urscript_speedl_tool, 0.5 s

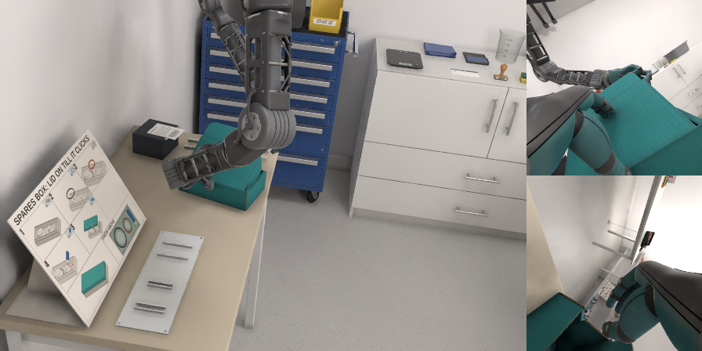R 94 894 1642, -31 36 -88, 95 17 -27, 21, tips 15 29 125, 24 65 125, 6 65 125, -10 40 65. L -51 924 1533, 26 79 56, -32 62 -72, 96, tips 15 10 124, 24 -104 125, 6 -104 125, -10 -40 66. Base. Camera 1017, 4 52 85, 100 -9 0

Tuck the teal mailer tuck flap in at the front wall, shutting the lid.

speedl(in_tool([0.023, -0.028, -0.057, 0.09, 0.29, 0.51]), a=5) # right
rq_move(248) # right
set_thumb([0.000, 0.019, 0.000]) # right
set_index([0.002, -0.021, 0.001]) # right
set_middle([0.000, -0.019, 0.002]) # right
set_ring([0.000, 0.000, 0.000]) # right
speedl(in_tool([0.000, -0.001, 0.007, -0.13, -0.01, 0.00]), a=5) # left
rq_move(1) # left
set_thumb([0.000, 0.000, 0.000]) # left
set_index([0.000, 0.000, 0.000]) # left
set_middle([0.000, 0.000, 0.000]) # left
set_ring([0.000, 0.000, 0.000]) # left
set_base([0.000, 0.000, 0.000])
